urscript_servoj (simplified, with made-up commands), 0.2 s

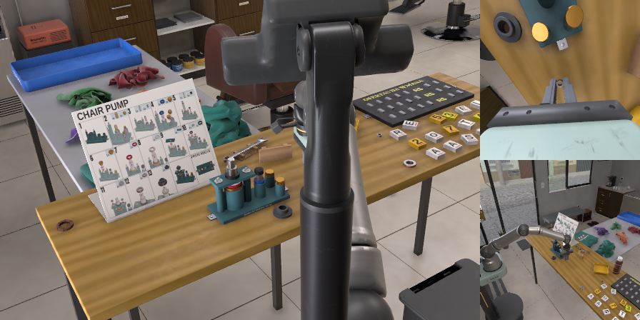R joints 30 54 0 59 0 67 -105, 622 -342 54, 0 0 -100, 96 -27 1, 13. Torso joints 505. Base. Camera -425 437 861, 76 -41 -51, -51 -86 -6
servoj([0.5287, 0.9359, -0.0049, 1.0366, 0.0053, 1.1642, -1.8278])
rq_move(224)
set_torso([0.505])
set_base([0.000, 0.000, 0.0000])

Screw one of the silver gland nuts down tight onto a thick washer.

servoj([0.4916, 0.8714, 0.0154, 1.0605, -0.0168, 1.2117, -1.8636])
rq_move(255)
